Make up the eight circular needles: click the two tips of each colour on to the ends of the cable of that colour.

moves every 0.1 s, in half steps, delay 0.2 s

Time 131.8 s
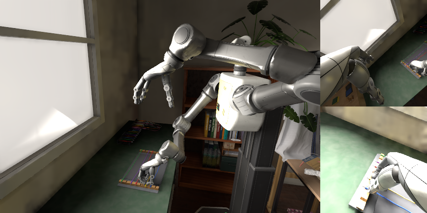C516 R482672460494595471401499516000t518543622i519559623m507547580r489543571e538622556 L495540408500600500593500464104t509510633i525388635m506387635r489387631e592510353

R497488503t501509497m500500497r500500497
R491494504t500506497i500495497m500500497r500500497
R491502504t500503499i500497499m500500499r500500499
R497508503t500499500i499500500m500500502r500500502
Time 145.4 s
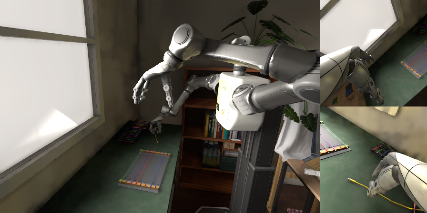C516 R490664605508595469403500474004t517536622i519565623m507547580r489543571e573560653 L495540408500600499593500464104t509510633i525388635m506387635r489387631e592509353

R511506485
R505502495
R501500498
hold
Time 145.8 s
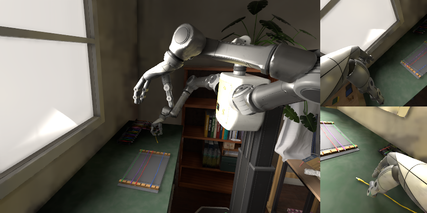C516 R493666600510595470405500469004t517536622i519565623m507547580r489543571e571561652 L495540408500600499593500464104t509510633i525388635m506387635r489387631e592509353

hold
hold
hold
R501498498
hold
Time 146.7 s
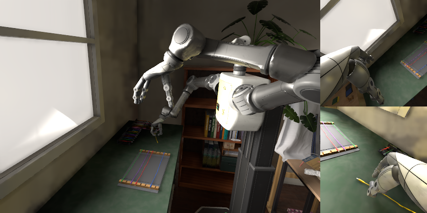C516 R493666600510595470405500469004t517536622i519566623m507547580r489543571e571561652 L495540408500600499593500464104t509510633i525388635m506387635r489387631e592509353

R507530468502508501500
R505528470502510501500
R507526476502510501500
R506522482502510501500
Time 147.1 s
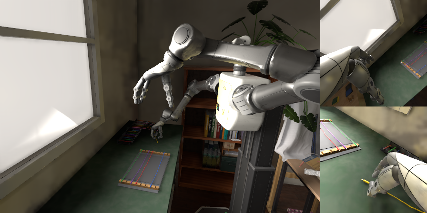C516 R493671594508595470403500474004t517536622i519566623m507547580r489543571e575570651 L495540408500600500593500464104t509510633i525388635m506387635r489387631e592509353

R504518491
R501514498
R501508498
hold
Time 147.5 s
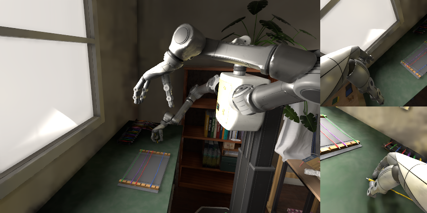C516 R494676591506595471402500480004t517536622i519565623m507547580r489543571e579581649 L495540408500600500593500464104t509510633i525388635m506387635r489387631e592509353

R502502500i500500501
Rt500501501i500499501
Rt500504501i500496501
hold
Rt501505500i501495500
Rt501505500i501495500
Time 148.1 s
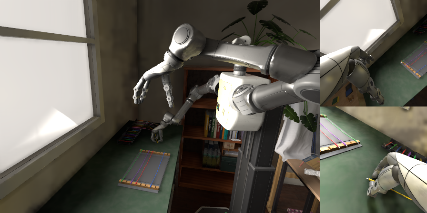C516 R494676591506595471402500480002t517537622i519564624m507547580r489543571e579581649 L495540408500600500593500464104t509510633i525388635m506387635r489387631e592509353

Rt501505500i501495500
Rt500501500i500498500
Rt500503498i500497498r500500499
R504502499t500504498i500496498m500500497r500501497
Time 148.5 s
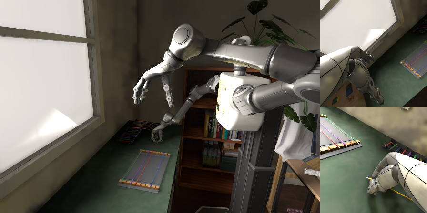C516 R494676591506595471402500480000t518542623i520559624m507547580r489543571e579582649 L495540408500600500593500464104t509510633i525388635m506387635r489387631e592509353

R504494501t500505498r500500497
R504484501t500505499m500500496r500500497
R502474500i501496498m500500497r500500497
R502470500t501506498m500500497r500500497
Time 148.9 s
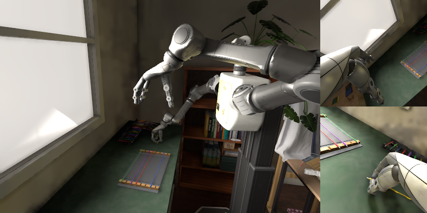C516 R494676591506595471402500480000t518543622i519558623m507547577r489544568e580580649 L495540408500600500593500464104t509510633i525388635m506387635r489387631e592509353

R502480500t500505498m500500497r500500497
Rt500504498m500500497r500501498
Rm500500497r500501498
hold
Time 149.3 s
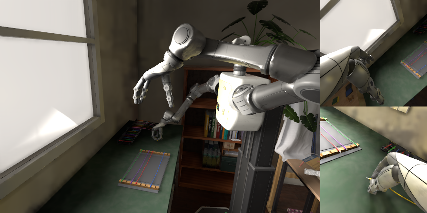C516 R494671591506595471402500480000t518543622i520558624m507547574r489544565e580577650 L495540408500600500593500464104t509510633i525388635m506387635r489387631e592509353

R502496501
R500484508500506500500
R500470516500514500500
R499466523500530500500
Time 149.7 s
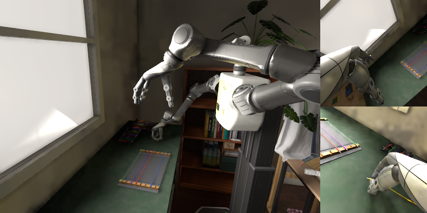C516 R494671591506595471402500480000t518543622i520558623m507547571r489545563e580577650 L495540408500600500593500464104t509510633i525388635m506387635r489387631e592509353

R499466529502546501500e548522501
R494470538502556501500t500506498m500501499r500501499e546532495
R490474545500560500500t501507497i501495497m500501498r500501498
R488484546500560500500t501508497i501494497m500501498
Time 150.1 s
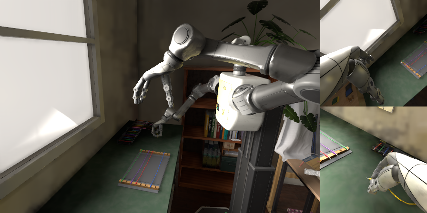C516 R493664596500596470400500501000t518543622i520558623m507547571r489545563e587578651 L495540408500600500593500464104t509510633i525388635m506387635r489387631e592510353

R484492547502560500500t501509496i501492496m500500498r500501498
R482500547504562499500t500509496
R480506546504562499500t501510496i502491496m500500499
R476514540502562500500t501510496e475560465
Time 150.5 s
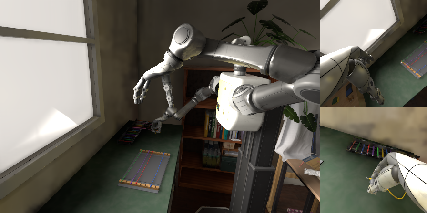C516 R489661606487596473411501545000t518543622i520558623m507549569r489546561e593586649 L495540408500600500593500464104t509510633i525388635m506387635r489387631e592510353

R472518537502562500500t501510496e462562460
R468522532504562499500t501510496e451566450
R465526525504562499500t500510496i500491495e441568442
R461528519502560500500e432562436
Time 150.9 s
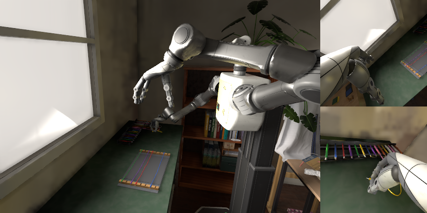C516 R484663616478596482440501580000t518543622i521558624m507548568r489546560e590598642 L495540408500600499593500464104t509510633i525388635m506387635r489387631e592510353

R458528516501560498500e424556429
R456522514501562498500e415546423
R453516511501560498500e408534423
R454510506501550498500e413520434
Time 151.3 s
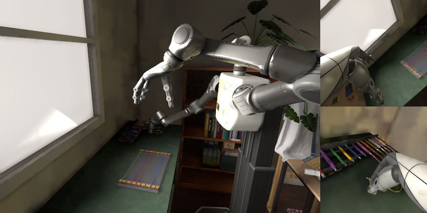C516 R475669622473596494482501598000t518543623i519558624m507548568r489546560e577611629 L495540408500600499593500464104t509510633i525388635m506387635r489387631e592509353

R458504506502538500500t501510495e424506446
R464498506502520500500t501510495
R472494504t501510495
R484496504t501509496i502493496
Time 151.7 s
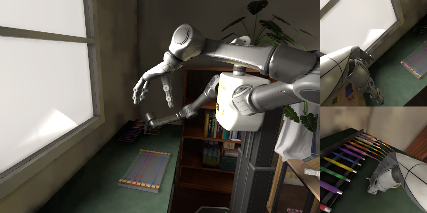C516 R465672625474597505519501598000t518543623i519558624m507548568r489546560e560616616 L495540408500600500593500464104t509510633i525388635m506387635r489387631e592509353

Rt500506498i501496498
Rt500504498m500500501r500500501
R502498500t500504498
Rt500504498i500496498m500500502r500499502
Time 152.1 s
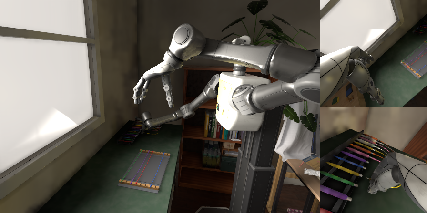C516 R461671625475597506522500598000t518543623i520558624m507548568r489546560e555615613 L495540408500600500593500464104t509510633i525388635m506387635r489387631e592509353

R496498501t500505498
R491498504
R491498504
R496500501
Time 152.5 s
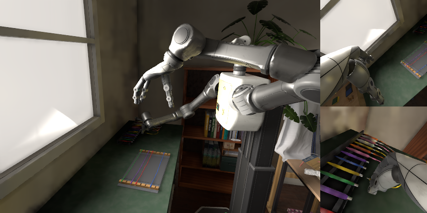C516 R461671625475597506522500598000t518543622i519558624m507548570r489546562e555615613 L495540408500600500593500464104t509510633i525388635m506387635r489387631e592509353

R500498500
hold
R500498502
hold
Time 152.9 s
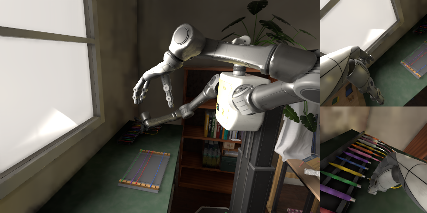C516 R459672625475597506522500598000t518543622i519558624m507548570r489546562e553615612 L495540408500600500593500464104t509510633i525388635m506387635r489387631e592509353

hold
R500498500
R496498501
R494498501
R492498502
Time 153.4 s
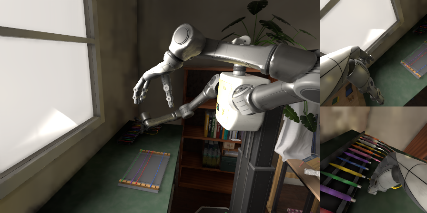C516 R459672626475597506522500598000t518543622i519558624m507548570r489546562e553615612 L495540408500600500593500464104t509510633i525388635m506387635r489387631e592509353

hold
hold
R500498502t500506498i501495498
R499498502t501510496i502491496
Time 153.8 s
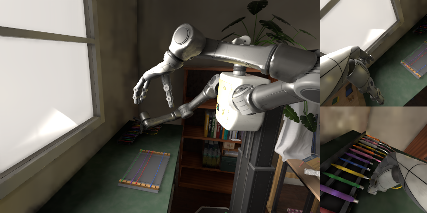C516 R457671626475597506522500598000t518543622i519558624m507548570r489546562e552614611 L495540408500600500593500464104t509510633i525388635m506387635r489387631e592509353

R497498503t501516493i503486492
R494498501t502522489i504480487m500500499r500501499
R490498502t503525486i505478484
R488500503t503528484i506475482r500501498
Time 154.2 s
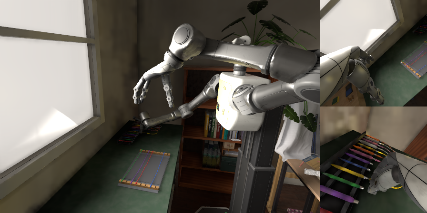C516 R457671626475597506522500598000t518543623i520558624m507548570r489546562e551614611 L495540408500600500593500464104t509510633i525388635m506387635r489387631e592509353

R486500503t503531482i506473479m500500499
R482498504t503531482
R481498505t503531482
Rt503530482
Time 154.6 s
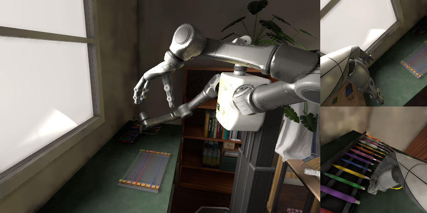C516 R456671626475597506522500598000t518543623i519558624m507548569r489547561e550614611 L496540408500600500593500464104t509510633i525388635m506387635r489387631e592509353

R486498501t504530482i506473479
Rt504530482
Rt504530482
Rt504530482
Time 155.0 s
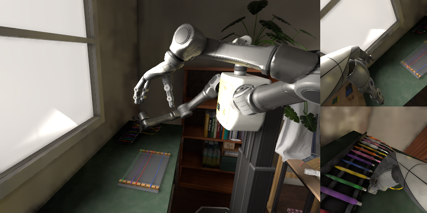C516 R455671627475597506522500598000t518544623i520558624m507548568r489547560e549613610 L496540408500600500593500464104t509510633i525388635m506387635r489387631e592509353

Rt504530482
R494498501t504530482
R504498499t504530482
R508498498t502516492i503485491
R508500498t500500499i500499500
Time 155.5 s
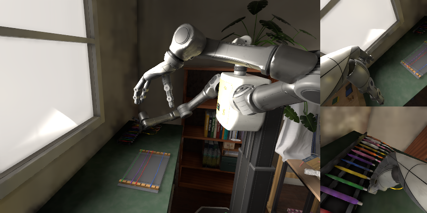C516 R455671627475597506522500598000t518544623i519558624m507548568r489547560e549613610 L495540408500600500593500464104t509510633i525388635m506387635r489387631e592510353

Rt500499500i500501500
Rt500499500
Ri500502500
Rt500499500
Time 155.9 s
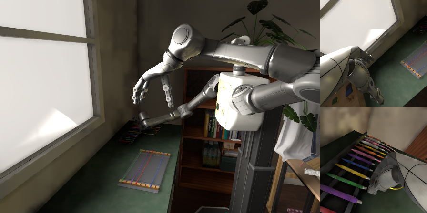C516 R455671626475597506522500598000t518542623i520558624m507548568r489547560e550614611 L495540408500600500593500464104t509510633i525388635m506387635r489387631e592509353

Rt499495500i499505500m500500501r500500501
Rt499494500i499506500m500499506r500498505
Rr500497507
Rm499500507r500497507
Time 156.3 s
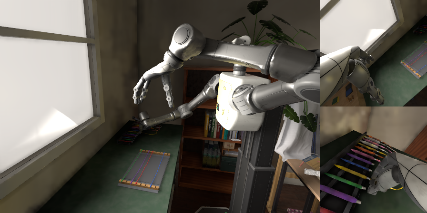C516 R456671626475597506522500598000t518539623i519562624m507548569r489547561e550614611 L495540408500600500593500464104t509510633i525388635m506387635r489387631e592509353

Rm499500506r500499506
Rm500500505
R502492501
R502482501m500500502r500500501
